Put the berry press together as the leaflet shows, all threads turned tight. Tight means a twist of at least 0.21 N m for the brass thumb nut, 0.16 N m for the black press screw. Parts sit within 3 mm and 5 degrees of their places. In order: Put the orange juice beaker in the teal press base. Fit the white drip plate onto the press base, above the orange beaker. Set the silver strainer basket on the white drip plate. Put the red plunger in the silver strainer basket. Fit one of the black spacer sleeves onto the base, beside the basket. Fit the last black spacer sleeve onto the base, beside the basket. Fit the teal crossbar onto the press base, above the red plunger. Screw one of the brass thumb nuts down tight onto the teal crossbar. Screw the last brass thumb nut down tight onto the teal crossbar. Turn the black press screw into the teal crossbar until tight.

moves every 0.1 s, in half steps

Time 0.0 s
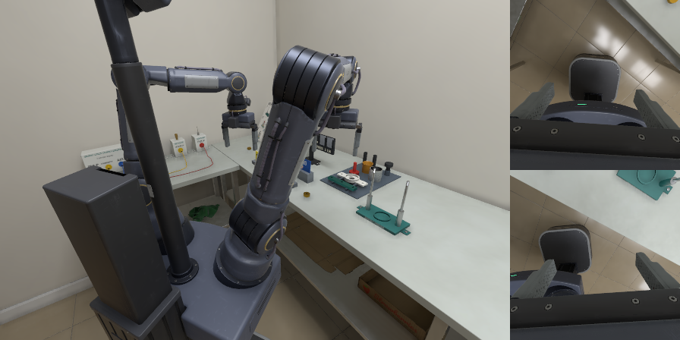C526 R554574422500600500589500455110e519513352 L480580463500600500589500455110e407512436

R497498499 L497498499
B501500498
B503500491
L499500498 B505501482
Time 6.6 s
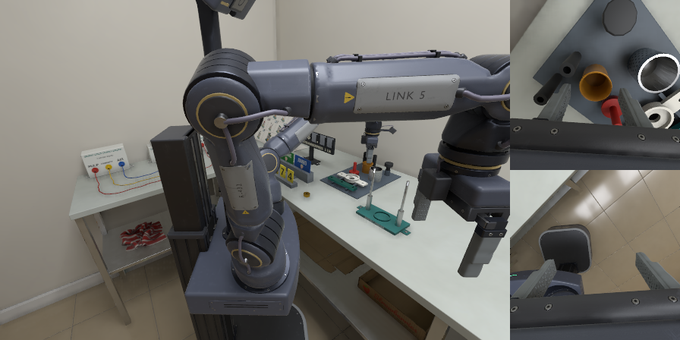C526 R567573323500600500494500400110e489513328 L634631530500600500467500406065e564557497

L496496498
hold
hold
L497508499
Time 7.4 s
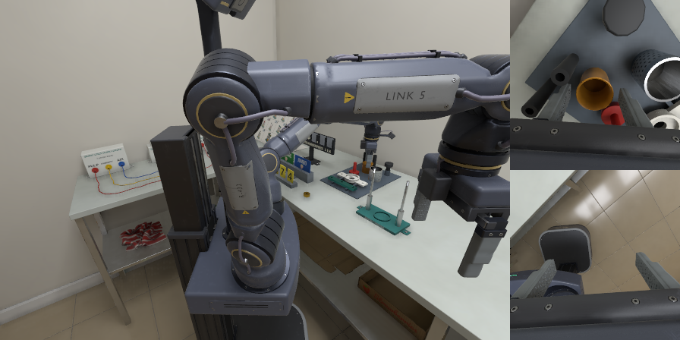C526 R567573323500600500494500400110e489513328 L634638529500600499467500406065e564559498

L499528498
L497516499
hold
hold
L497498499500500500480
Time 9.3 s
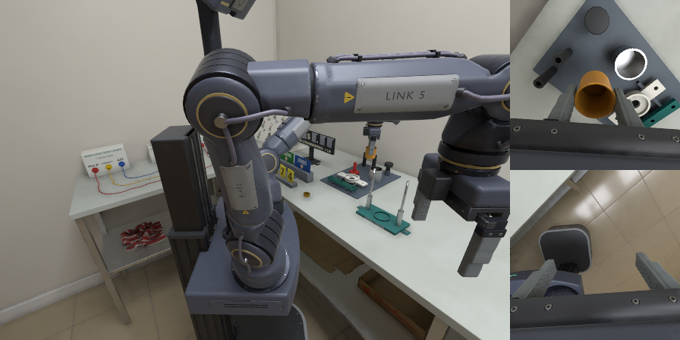C526 R567573323500600500494500400110e489513328 L632617522500600500467500406049e560549494

L471462397
L466472381
L465476375
L464478373
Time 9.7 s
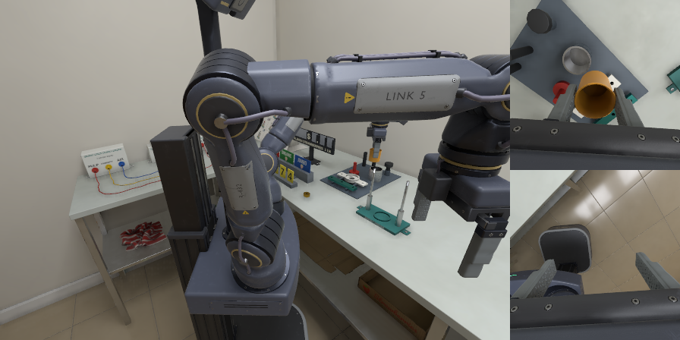C526 R567573323500600500494500400110e489513328 L625611497500600500467500406049e551533485

L465480375
L465480375
L465480375
L465478375
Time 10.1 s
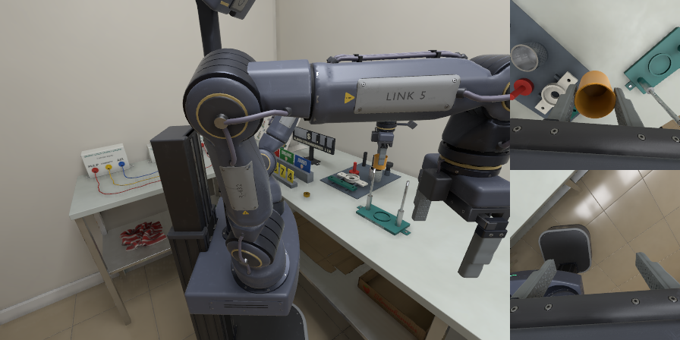C526 R567573323500600500494500400110e489513328 L618607471500600500467500406049e544525477

L465478375
L464478373
L466482377
L469494391
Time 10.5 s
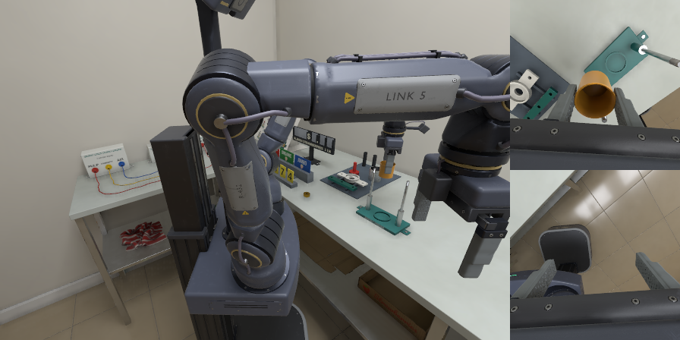C526 R567573323500600500494500400110e489513328 L611604444500600500467500406049e540521470

L474514411
L482542441500500500500
L489566469
L495568491
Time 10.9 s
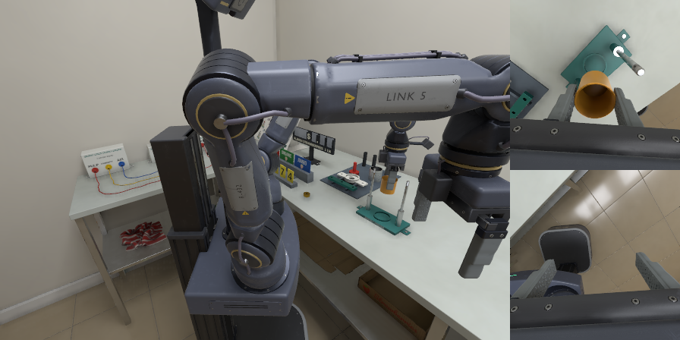C526 R567574323500600500494500400110e489513328 L608614433500600500467500406049e543521464

L497552499
L498530501
hold
hold
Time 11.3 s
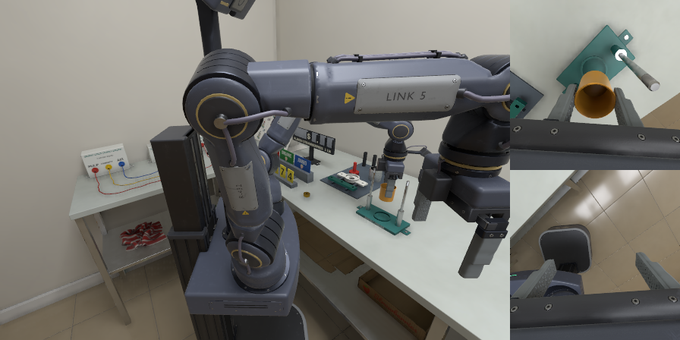C526 R567573323500600500494500400110e489513328 L608619433500600500467500406049e546523463

hold
hold
hold
L498498504
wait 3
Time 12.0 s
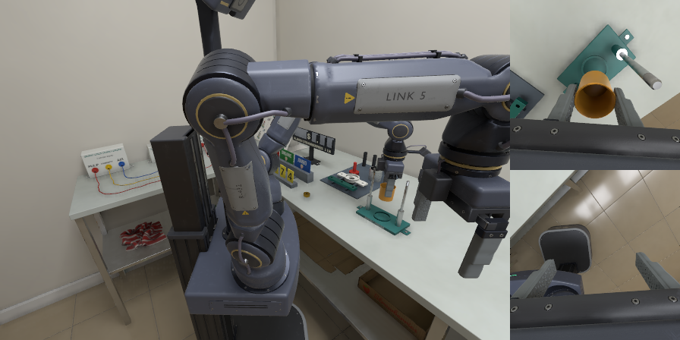C526 R567573323500600500494500400110e489513328 L608619434500600500467500406049e546523463

L498514501
L498528501
L498540501
L498542501
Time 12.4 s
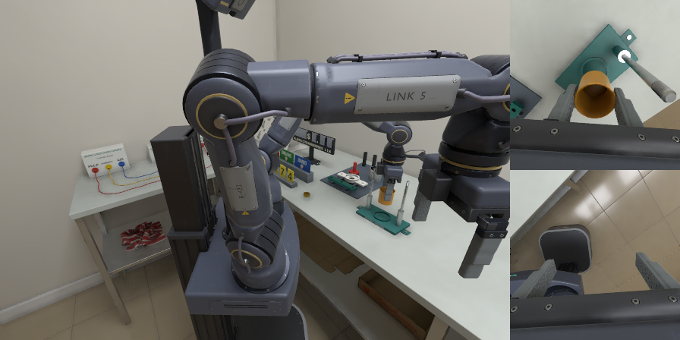C526 R567573323500600500494500400110e489513328 L608624434500600500467500406049e548524463

L498548501
L498546501
L498540501
L497532502
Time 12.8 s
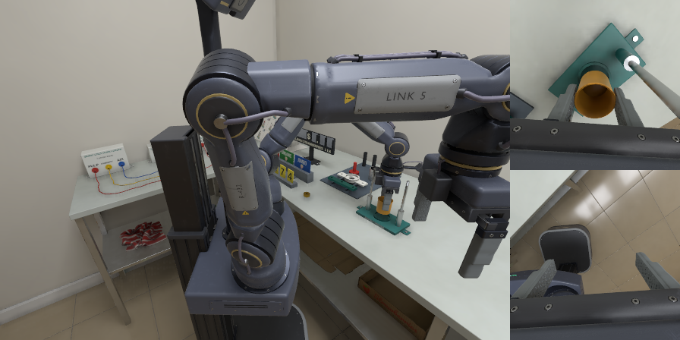C526 R567574323500600500494500400110e489513328 L608634434500600500467500406049e552528461

L497524502
L498518501
L500514500
L498514501
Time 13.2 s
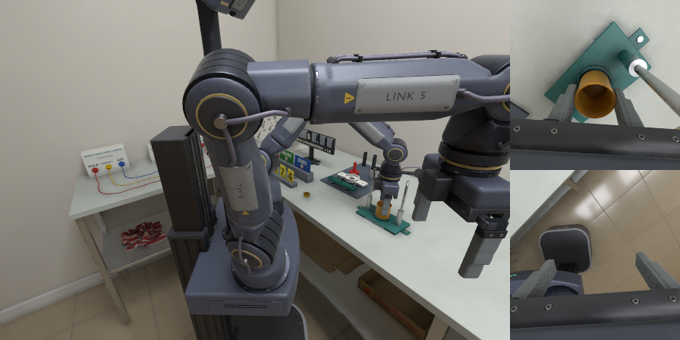C526 R567573323500600500494500400110e489513328 L608639434500600500467500406049e554529460

L498508501
hold
hold
L498498501500500500510
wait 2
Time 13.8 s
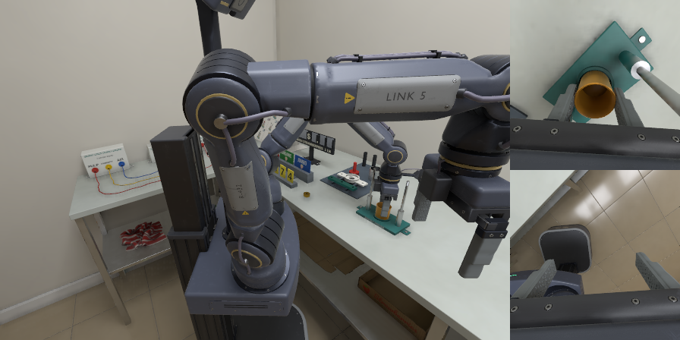C526 R567573323500600500494500400110e489513328 L608640434500600500467500406049e555530460

hold
hold
hold
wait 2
L498476501
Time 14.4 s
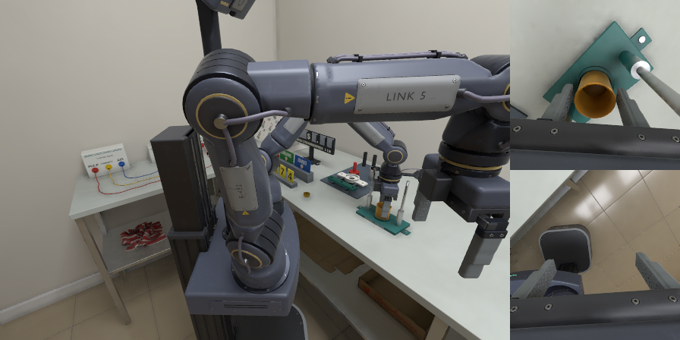C526 R567573323500600500494500400110e489513328 L608640434500600500467500406059e555530460

L499450503
L507422508499504498500
L517416522500506500500
L543436551500512500500
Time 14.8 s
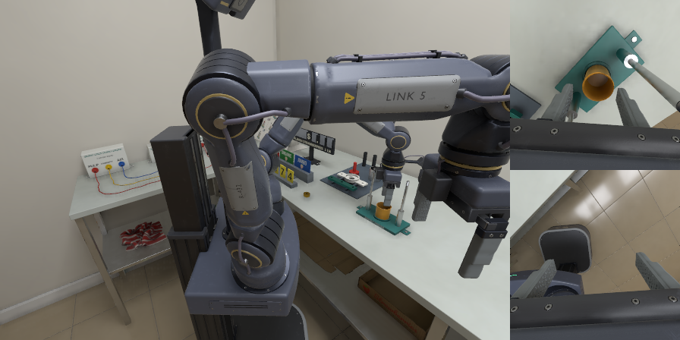C526 R567573323500600500494500400110e489513328 L610626436500600500465500406059e549525463

L567470577500520500521
L584496595500526500500
L590506605500528500500
L577508606500526500500
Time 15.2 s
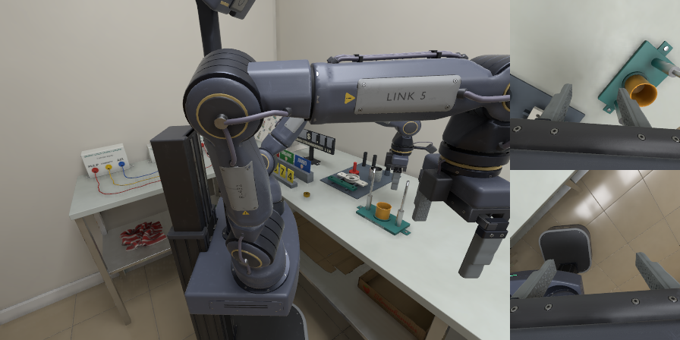C526 R567574323500600500494500400110e489513328 L627623454500600500450500414069e556533470

L560508604500526500500
L527506602502528499500
L492508602501528497500
L452506601501528497500
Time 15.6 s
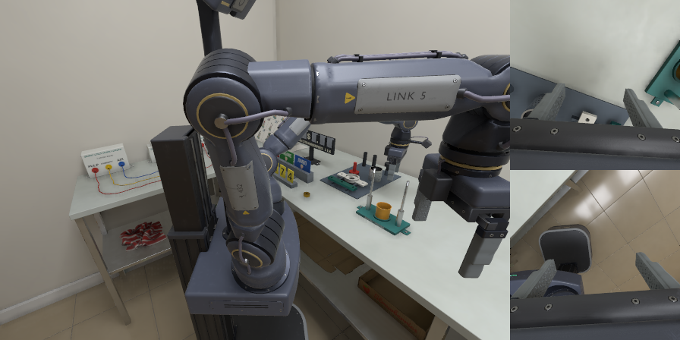C526 R567574323500600500494500400110e489513328 L634625476500600500434500425080e560539479

L422506600500528500500
L404506597500528500500
L400508595500526500500
L411520581500522500500
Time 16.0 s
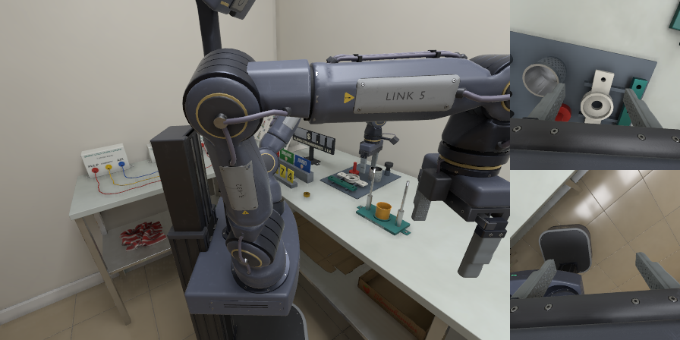C526 R567573323500600500494500400110e489513328 L615627497500600500420500440080e546531491

L428534564500518500500
L456548539501512502500
L483550514
L498534501
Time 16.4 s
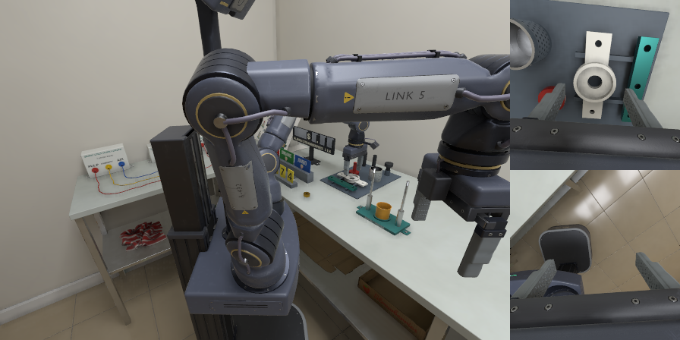C526 R567573323500600500494500400110e489513328 L606635506500600500415500448080e542532495

hold
hold
hold
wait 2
L499498498
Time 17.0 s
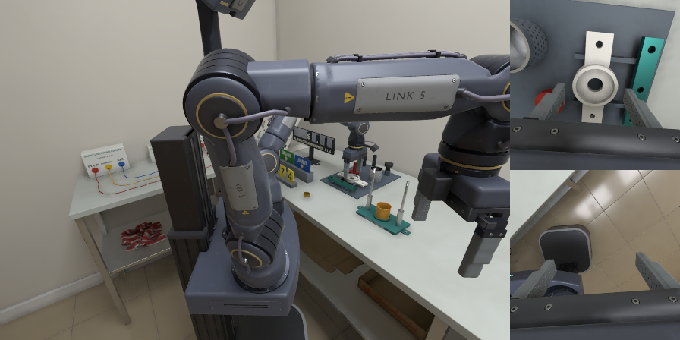C526 R567573323500600500494500400110e489513328 L606637506500600500415500447080e543532496

hold
hold
hold
L497514499
L497528499
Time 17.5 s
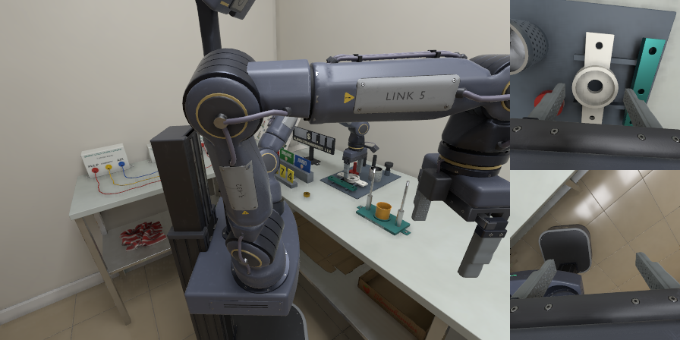C526 R567573323500600500494500400110e489513328 L606639505500600500415500447080e544533496

L497536499
L499534498
L497520499
hold
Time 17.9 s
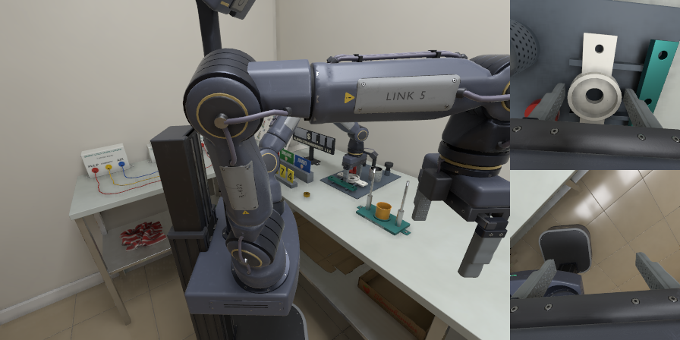C526 R567573323500600500494500400110e489513328 L606645505499600500415499447080e547536497

L498498501
L500498500499500498482
hold
hold
L497498499
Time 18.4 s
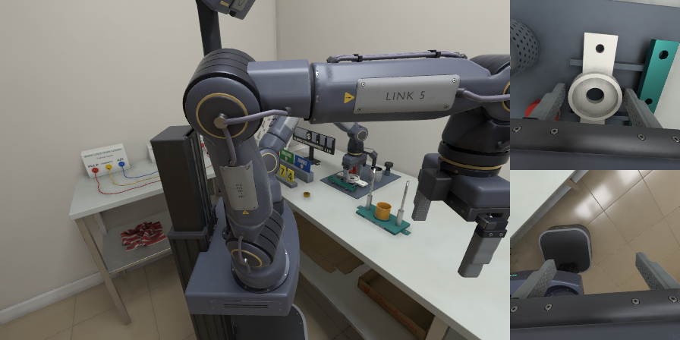C526 R567573323500600500494500400110e489513328 L606645505500600499415500447078e546536497

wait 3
L497498499500500500494
hold
hold
L500498500
L500494500
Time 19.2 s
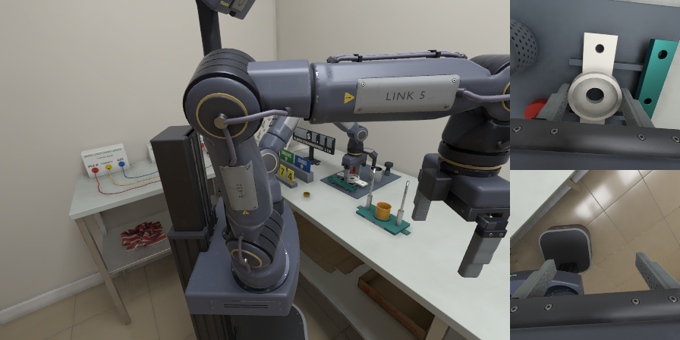C526 R567573323500600500494500400110e489513328 L606645505500600499415500447067e546536497

L498478501
L497454499
L499422498
L499396498
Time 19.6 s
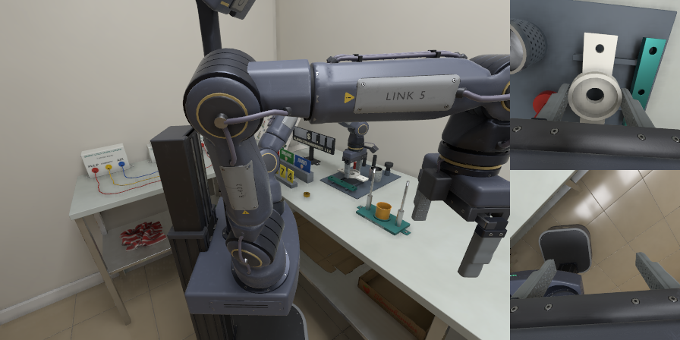C526 R567573323500600500494500400110e489513328 L606639505500600499415500447067e542532496

L497384495
L498384489
L499402470
L501420449
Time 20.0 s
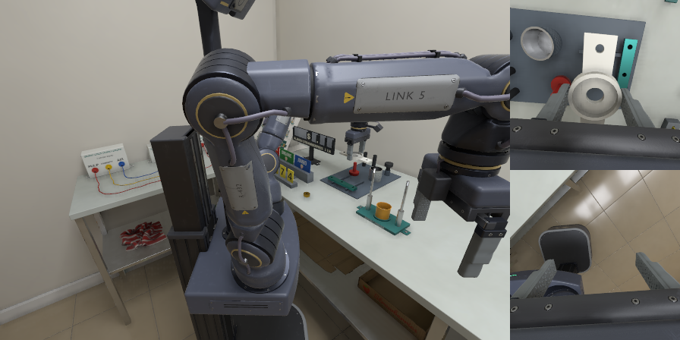C526 R567573323500600500494500400110e489513328 L606615504500600499415500447067e534525492

L502440418
L503456397500502500500
L502466379
L502472374
